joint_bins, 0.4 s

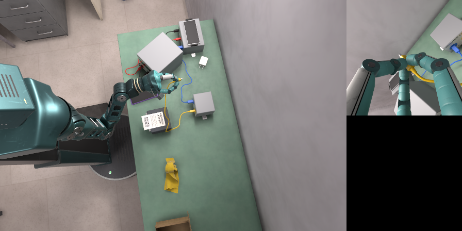R joints -34 0 144 140 46 24, 496 142 304, 89 9 -44, -44 -3 -90, 2, tips 0 -3 147, 11 6 151, -11 6 150. Torso joints 657. Base. Camera 419 -197 1253, 4 19 -98, 98 -19 0

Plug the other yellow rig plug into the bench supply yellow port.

125 133 130 123 130 126 22 128 127 128 129 129 129 127 129 129 128 128 128 128
